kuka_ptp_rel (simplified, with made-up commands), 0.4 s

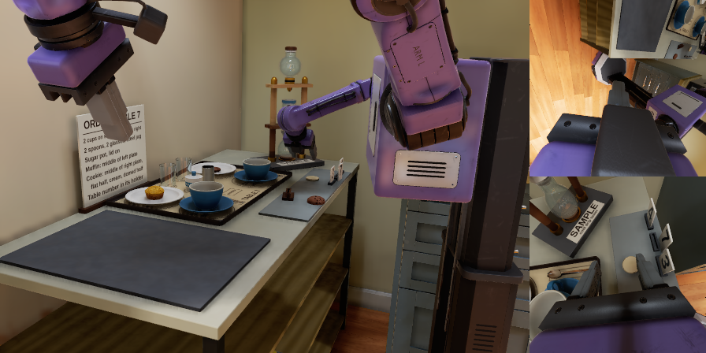R joints 73 102 84 117 -99 -114 -17, 311 -625 105, -16 -70 -69, -98 22 0, 63. L joints 161 47 -4 66 31 -124 11, 457 481 368, -7 -53 -85, -22 -82 53, 0. Torso joints 738. Base. Camera 201 1000 464, 15 -95 -26, -99 -16 2

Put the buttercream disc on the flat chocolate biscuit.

R: PTP_REL {A1 -1.06, A2 -0.74, A3 -2.22, A4 -0.33, A5 -1.33, A6 0.75, A7 3.47}
L: PTP_REL {A1 0.26, A2 0.11, A3 -0.15, A4 0.13, A5 -0.09, A6 0.00, A7 -0.05}
L: GRIP(0.3)
